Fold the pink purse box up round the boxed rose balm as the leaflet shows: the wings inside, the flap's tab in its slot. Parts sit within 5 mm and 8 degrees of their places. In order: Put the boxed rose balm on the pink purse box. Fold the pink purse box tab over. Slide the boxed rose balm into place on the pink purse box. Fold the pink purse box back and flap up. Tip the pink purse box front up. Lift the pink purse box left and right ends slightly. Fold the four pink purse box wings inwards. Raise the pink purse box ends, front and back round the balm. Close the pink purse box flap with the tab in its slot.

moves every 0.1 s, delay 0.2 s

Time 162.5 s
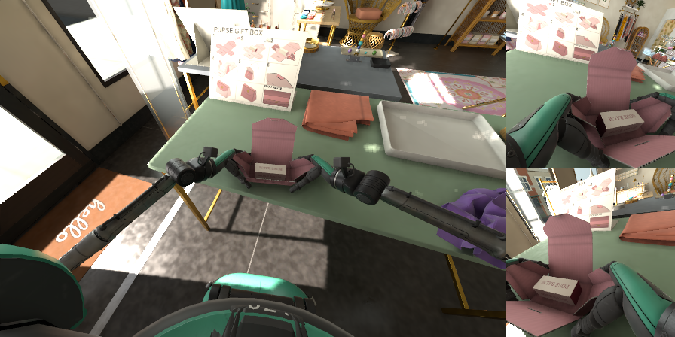C553 R529616330424565507509500600069t515488623i515601625m506543574r490540566l479538560e618567239 L495615332577564494492500400072t515512623i515395624m506456575r490459565l479461559e401590246

Rm501500500 Li501502501
Lt501500500i501504501
Rt500499500 Li501505501
R498501500 Li501505501
Li501504501
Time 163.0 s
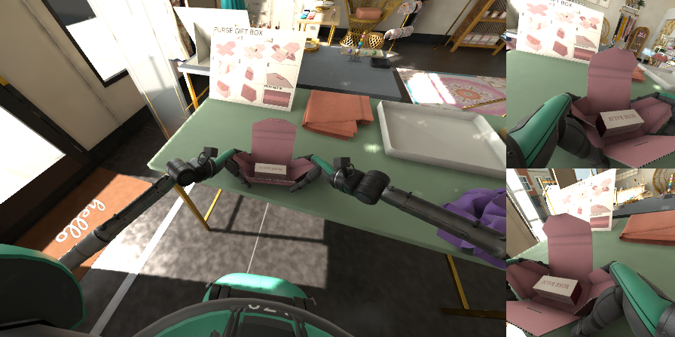C553 R529616330424565507509500600068t515489623i515601625m507543574r490540566l479539559e618567239 L495615332577564494492500400071t515512623i515395624m506456575r490459565l479461559e401590246

Li500505502
Rt501501500l499500500 Li500505502
Rm499500501 Li500505501m500501499
Li500505501
Rl500500501 Li500503501
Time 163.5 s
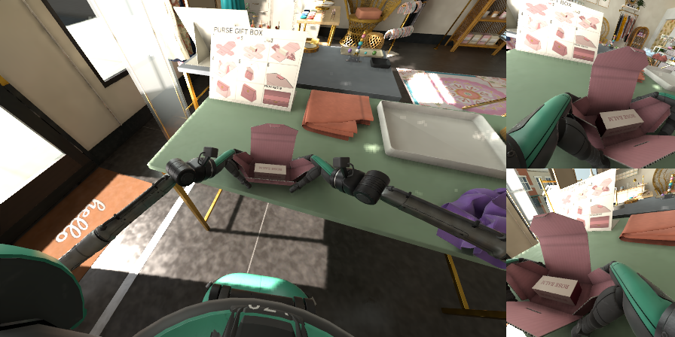C553 R529616330424565507509500600069t515488623i515601625m507543574r490540566l479539559e618567239 L495615332577564494492500400069t515512623i516401626m506456575r490459565l479461559e401590246

hold
Rm500501500
Rl501500500
Li501501500m500500501
Li501500499
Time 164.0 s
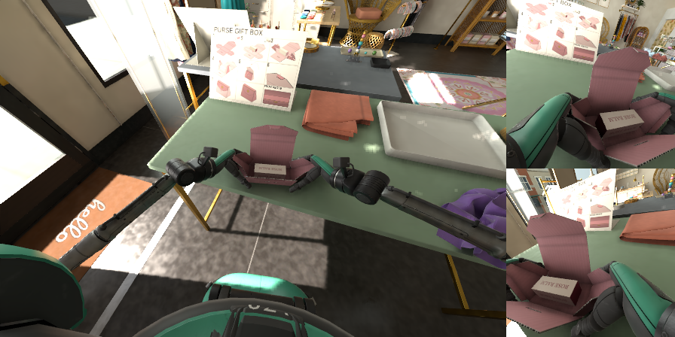C553 R529616330424565507509500600069t515488623i515601625m506544574r490540566l478539560e618567240 L495615332577564494492500400067t516512623i515403626m506457574r490459565l479461559e401590246

Lt499500500i500499499m500499501
Li500498499
Li500499500
Lt500499500
Li500502501
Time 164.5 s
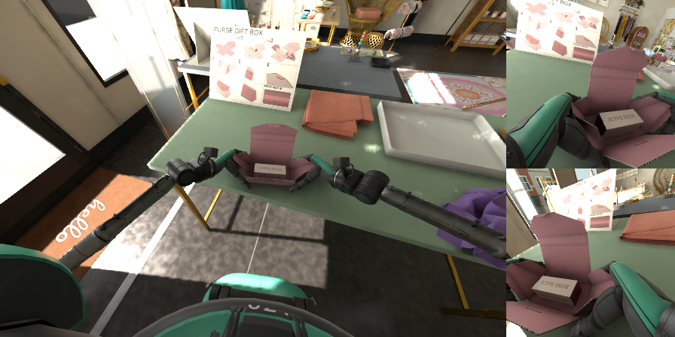C553 R529616330424565507509500600069t515488623i515601625m506544574r490540566l479539560e618567240 L495615332577564494492500400069t515513623i516402625m506456575r490459565l479461559e401590246

Rm501500501 Lm501500500
hold
Lt501499500i500502500
hold
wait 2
Rm499500500l500500499 Lt500498501i500501501
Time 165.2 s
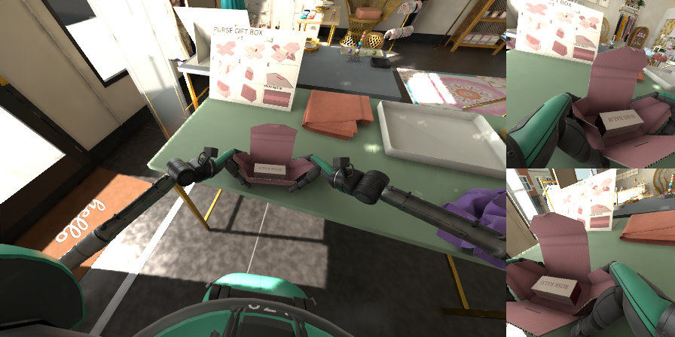C553 R529616330424565507509500600069t515488623i515601625m507544575r490540566l479539560e618567240 L495615332577564494492500400067t515512623i515404626m507456575r490459565l479461559e401590246

Li500502501m499500500
Lt501497501
Rm500499499 Lt501497500
Li500501500
hold
Rt499499500 Lt500498501
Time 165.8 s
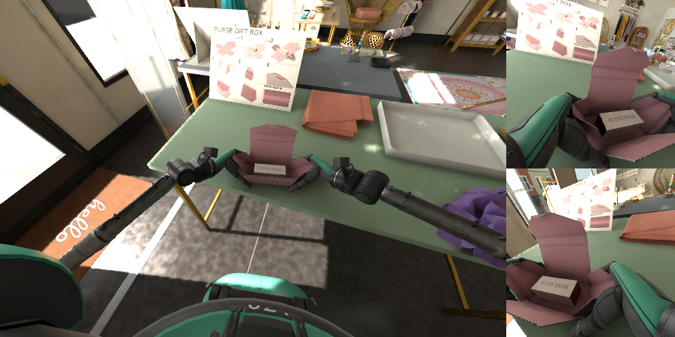C553 R529616330424565507509500600069t515488623i515601625m506544575r490540566l479539559e618567240 L495615332577564494492500400065t516509623i515404626m506456574r490459565l479461559e401590246

Rl500500501
Li501500500
Rt500501500m500501500 Lt501500500
Li501500500m500500499
hold
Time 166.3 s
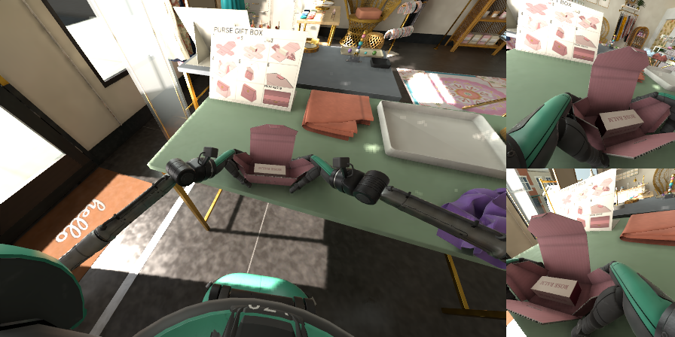C553 R529616330424565507509500600070t514487623i515601625m506543574r490540566l479539560e618567240 L495615332577564494492500400063t515508624i515404626m506456574r490459565l479461559e401590246

hold
Lm500501500
hold
Lt500499500i499500500
Lm500500501
hold
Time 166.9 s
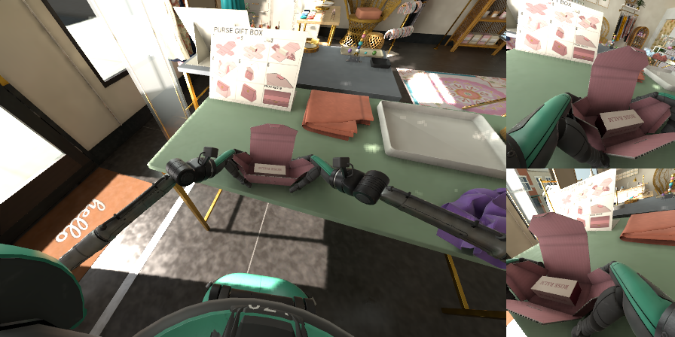C553 R529616329424565507509500600070t515488623i515601625m506544574r490540566l479539560e618567240 L495615332577564494492500400064t516509623i516404626m506457574r490459565l479461559e401590246

Li500501500
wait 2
Lm500499500
Rm500499501 Li501501501
Rl500499500
Li501502501
Li500502500
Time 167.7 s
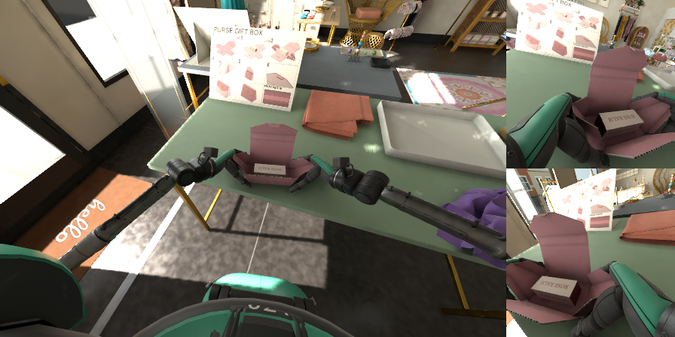C553 R529616330424565507509500600070t515488623i515602625m506544574r490540566l479539560e618567240 L495615332577564494492500400064t516508623i515403626m506456574r490459565l479461559e401590246

Lt499499500
Rm501501499l500501500 Li500500499
Li500499500
hold
Lm501501500
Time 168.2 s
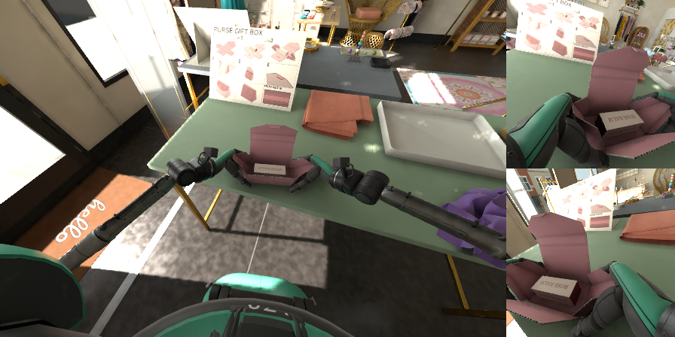C553 R529616329424565507509500600069t515488623i515602625m506543575r490540566l479538560e618567240 L495615332577564494492500400063t515508623i516404626m506456574r490459565l479461559e401590246

Li500501500
Lt500500499
Rm499500500 Lt501500500
Lt500501500
Lt500503501
Lm499500500
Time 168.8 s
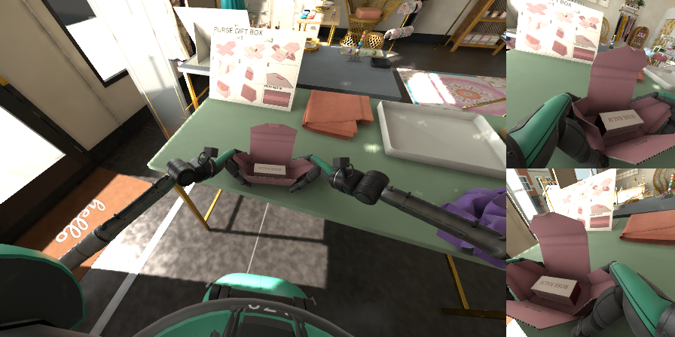C553 R529616329424565507509500600070t515488623i515602625m506544574r490540566l479539560e618567240 L495615332577564494492500400063t515508623i515403626m507457574r490459565l479461559e401590246

Lt500502500
Rm500500501 Lt501501499i500501500
Lm500499501
hold
Lt500500501i500501501
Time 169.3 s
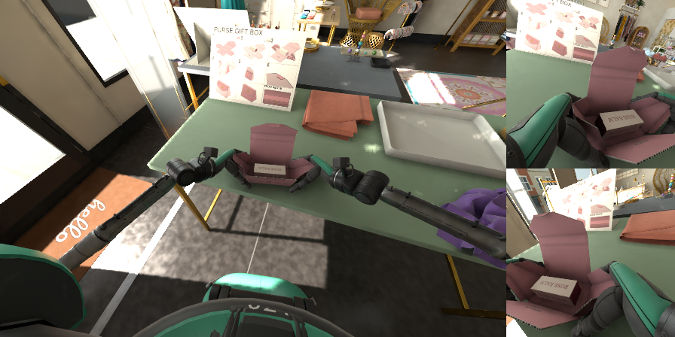C553 R529616329424565507509500600070t515488623i515602625m506544575r490540566l479539560e618567240 L495615332577564494492500400067t515512623i515404626m506457574r490459565l479461559e401590246

hold
Li501502501
Li501502500m500500499
hold
Rm500500499 Lt500498501i500499500
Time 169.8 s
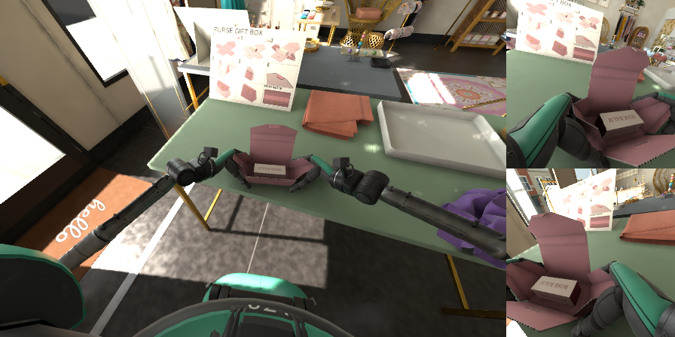C553 R529616329424565507509500600070t515488623i515602625m506544575r490540566l479539560e618567240 L495615332577564494492500400069t515513623i516403626m506456575r490459565l479461559e401590246

hold
hold
Lt501498501i500501500
Rt501500500 Li500500499
Li500499499m500501500
Li500497499
